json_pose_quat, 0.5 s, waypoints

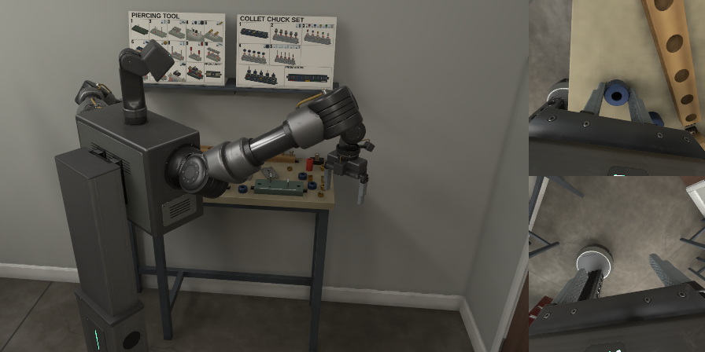R 453 -443 317, 0 0 -100, 0 -100 0, 110. L 436 646 16, 0 1 -100, 100 -8 0, 40. Base. Camera -646 -1126 1032, 65 60 -46, 68 -73 1
{"right": {"position": [0.453, -0.443, 0.317], "rotation": [0.000, 1.000, 0.000, 0.000], "gripper": 0.110}, "left": {"position": [0.436, 0.646, 0.016], "rotation": [0.001, -0.733, -0.680, -0.003], "gripper": 0.040}, "base": [0.000, 0.000, 0.000]}

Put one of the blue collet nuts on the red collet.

{"left": {"position": [0.435, 0.643, 0.074], "rotation": [0.001, -0.621, -0.784, -0.003], "gripper": 0.001}}
